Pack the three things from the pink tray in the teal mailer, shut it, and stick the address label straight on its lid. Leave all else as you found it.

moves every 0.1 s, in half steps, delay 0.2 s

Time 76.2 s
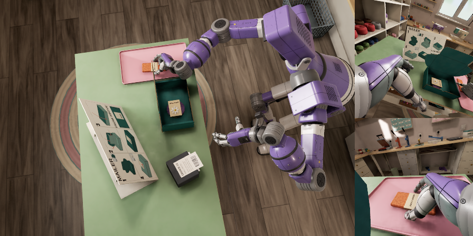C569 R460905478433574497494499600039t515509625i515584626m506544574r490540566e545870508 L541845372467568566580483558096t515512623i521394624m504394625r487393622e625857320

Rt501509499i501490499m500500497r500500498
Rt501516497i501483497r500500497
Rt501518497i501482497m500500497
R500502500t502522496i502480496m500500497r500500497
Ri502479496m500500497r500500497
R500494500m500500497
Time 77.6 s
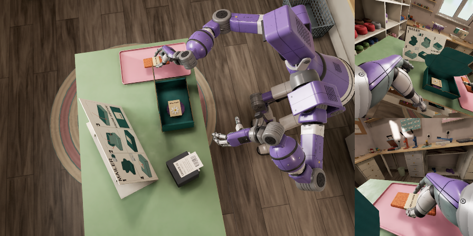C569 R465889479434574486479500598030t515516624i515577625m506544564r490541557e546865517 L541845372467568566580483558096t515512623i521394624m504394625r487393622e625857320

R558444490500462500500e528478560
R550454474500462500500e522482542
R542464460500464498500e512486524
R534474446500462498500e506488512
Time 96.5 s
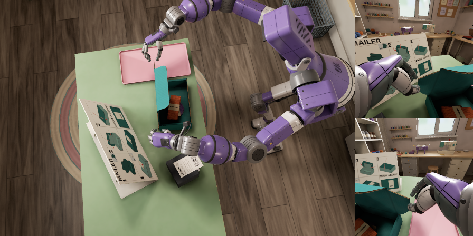C569 R463863463496581441400493497019t515530625i521563626m504564625r488564622e550844533 L470863376486580558599507514018t515470625i521438626m504436625r488436622e569858353

R504504468t500502499i500498499m500499500 L496504536t499500500
R502504472t500506498i500497499m500498499 L498504532t500501501
R500502482t499495502i500504501m500500501 L500502520
Ri500503501
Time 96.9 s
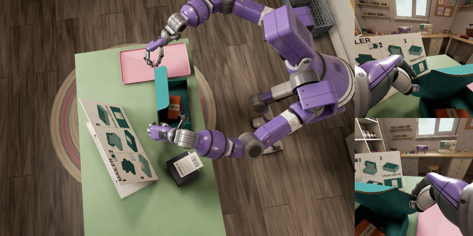C569 R464864456496581441400493497008t516537623i521558624m504562625r488562622e548843530 L469864384487581558599507513015t515468624i521439626m504438625r488438622e567859356

L500500500
hold
Rt500504500i500498500m500496500r500497500 Lt500497500i500504500m500503500r500503500
Rt500507500i500495500m500494500r500495500 Lt500495500i500506500m500505500r500505500
Rm500494500r500495500 Lt500495500i500507500m500505500r500505500
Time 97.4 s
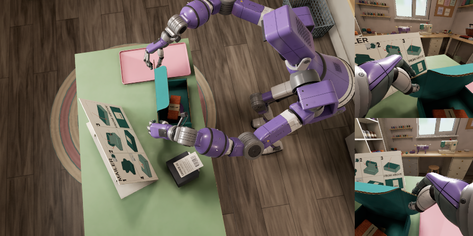C569 R463864455496581441400493497014t515533625i521561625m504561626r488562622e548843529 L469864385487581558599507513014t515468624i521439626m504438625r488438622e567860356

Rt500506500i500495500m500494500r500495500 Lt500495500i500507500m500506500r500505500
Rt500505499i500495500m500494499r500495500 Lt500495500i500506500m500506500r500505500
Rt500502499i500495500m500499499r500495500 Lt499500500m500506500r500505500
Rt501508498i499497499m500497499r500493500 Lt501490496i499508497m500502498r500507500
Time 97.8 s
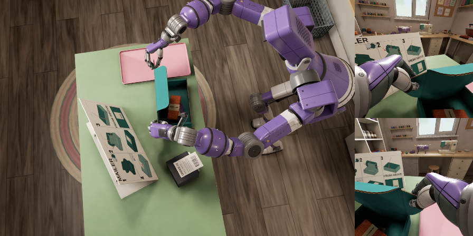C569 R463864455496581441400493497002t515539625i521556625m504556626r488556622e548843529 L469864385487580558599507513003t515463625i521445626m504444626r488444622e567860356

Rt502519493i499493496m501495497r500498499 Lt502479491i499512495m500503497
Rt504529487i499488494m501492496r501496498 Lt504470486i499514493m500504496r501505498
Rt504531485i499486493m501492496r501494497 Li499513493r501505497
R500500500498502500500r501495498 L500500500500498500500t503469486i497515493m501504498
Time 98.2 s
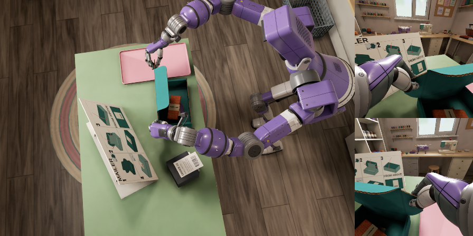C569 R464864455496581441400493497000t515540625i521554625m504553626r487553622e548843529 L469864385487580558599507513000t515463625i521450625m504449624r487450623e567860356

R504500500498510498500t503529486 L504498502500492500500
R508500500498518496500i499485493 L508498502502484498500r501504498
R512500498500526494500 L510500502502474494500
R514500496498532492500 L512500504504468492500
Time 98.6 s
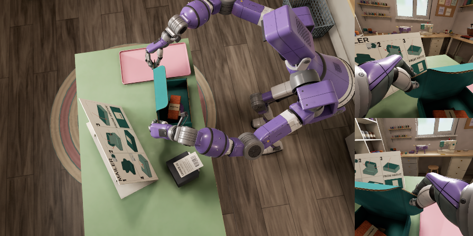C569 R464864455495580441400493500000t515541624i520554625m504553625r487552622e548843530 L469864385486581557599507515000t516461624i524449626m505449624r487450622e568860356

R514500496496536492500 L514500506504464494500t502471487i495517492e514510484
R516500494496538494500 L514500506506462494500
R516500492496540494500 L514500508506462494500
R514502492494538492500 L514500510506462494500m500505498r501507497
